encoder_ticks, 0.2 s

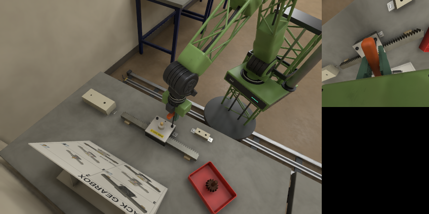R joints -5 30 102 0 48 -8, 811 71 127, -1 0 -100, -22 97 1, 17. Torso joints 537. Base. Camera 1104 368 763, -35 -48 -81, -84 55 4
1988,2388,3211,2052,2598,1959,17,537,0,0,2048

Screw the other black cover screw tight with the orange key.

1988,2388,3212,2055,2595,2184,0,537,0,0,2048
